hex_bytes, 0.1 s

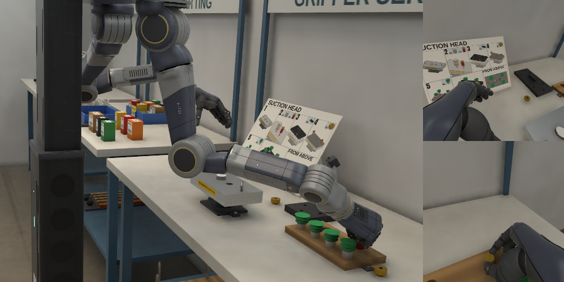R 389 468 1168, 14 81 58, 97 0 -24, 6, tips 15 32 124, 16 61 125, 7 44 65, -10 41 57, -21 40 52. L 24 298 1688, 22 80 -56, -93 0 -37, 96, tips 15 12 123, 21 -106 124, 4 -106 125, -13 -107 122, -28 -104 102. Base. Camera 514, 1 21 98, 100 -6 0

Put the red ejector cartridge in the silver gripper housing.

8187FC7E0800800800FFF800800800800800800800800800800800800800800800800800800800800800000800800800800800800800800800800800800800800800800800800
